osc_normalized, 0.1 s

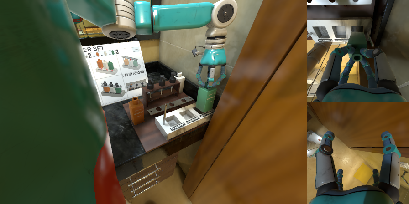R 236 -437 626, 56 -3 -83, -7 -100 -1, 126, tips 0 -73 123, 72 0 123, 0 72 123, -72 0 123. L 510 296 182, 0 -18 -98, 77 63 -11, 17, tips 0 16 123, 19 0 123, 0 -15 122, -14 0 122. Base. Head 58 38. Camera 121 73 407, 42 67 -62, 85 -53 0

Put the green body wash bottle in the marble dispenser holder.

[0.000, 0.000, 0.000, 0.000, 0.000, 0.000, -1.00, 0.000, 0.000, 0.000, 0.000, 0.000, 0.000, 0.000, 0.000, 0.000, 0.000, 0.000, 0.000, 0.003, 0.001, -0.004, 0.012, -0.006, 0.014, 0.96, 0.000, 0.000, 0.000, 0.000, 0.000, 0.000, 0.000, 0.000, 0.000, 0.000, 0.000, 0.000, 0.000, 0.000, 0.000, 0.000, 0.000]
